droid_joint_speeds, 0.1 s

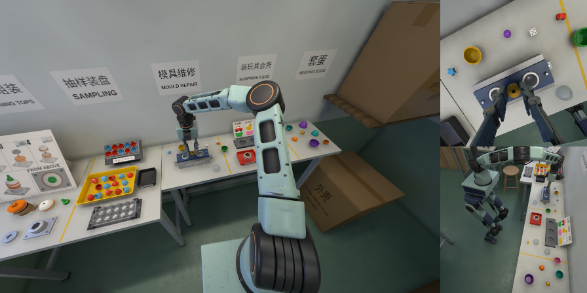R joints 16 64 62 84 -59 68 -120, 569 195 883, 0 0 -100, -8 -100 0, 28. Torso joints 356. Base. Head -9 46. Camera 0 123 1494, 69 -10 -72, -15 -99 0

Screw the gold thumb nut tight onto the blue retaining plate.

[-0.03, -0.04, -0.09, 0.00, 0.06, -0.07, 0.40, 0.85, 0.000, 0.000, 0.000, 0.00, 0.00, 0.00]
